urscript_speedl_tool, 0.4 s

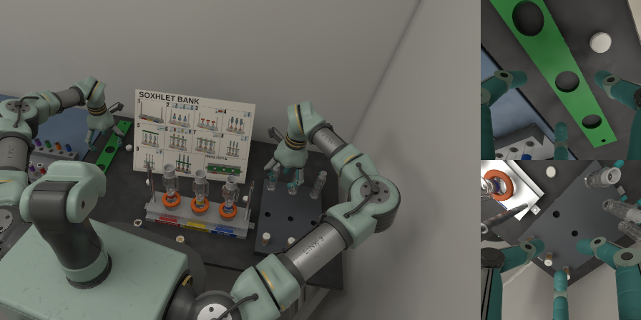R 210 778 644, -1 100 0, 99 1 13, 44, tips 0 -30 146, 26 15 146, -26 15 146. L -415 956 914, 0 100 0, 99 0 -13, 87, tips 0 52 146, 45 -26 146, -45 -26 146. Base. Camera 1008, 8 74 67, 99 -10 0

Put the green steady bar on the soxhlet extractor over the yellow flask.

speedl(in_tool([-0.007, 0.064, 0.140, 0.00, 0.00, -0.45]), a=5) # right
rq_move(177) # right
set_thumb([0.000, 0.000, 0.000]) # right
set_index([0.000, 0.000, 0.000]) # right
set_middle([0.000, 0.000, 0.000]) # right
speedl(in_tool([0.001, 0.001, 0.000, 0.00, 0.00, 0.00]), a=5) # left
rq_move(97) # left
set_thumb([0.000, 0.000, 0.000]) # left
set_index([0.000, 0.000, 0.000]) # left
set_middle([0.000, 0.000, 0.000]) # left
set_base([0.000, 0.000, 0.000])
